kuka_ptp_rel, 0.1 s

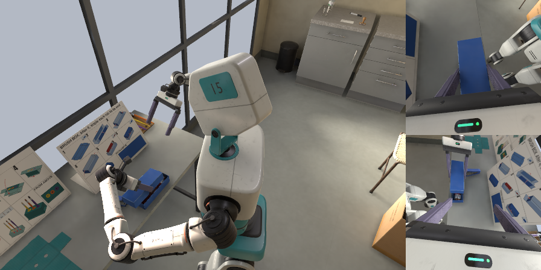R joints 76 89 -62 116 -63 71 -34, 423 -297 1057, 31 53 -79, 87 -50 1, 128. L joints 69 16 -72 79 -83 82 -50, 438 -52 896, -28 -46 -84, -93 34 13, 76. Torso joints 363. Base. Camera 30 614 1919, 13 -71 -69, -98 -18 0

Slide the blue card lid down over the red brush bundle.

L: PTP_REL {A1 -0.24, A2 -1.62, A3 -0.59, A4 -0.73, A5 -0.67, A6 -0.84, A7 0.68}
L: GRIP(71.0)
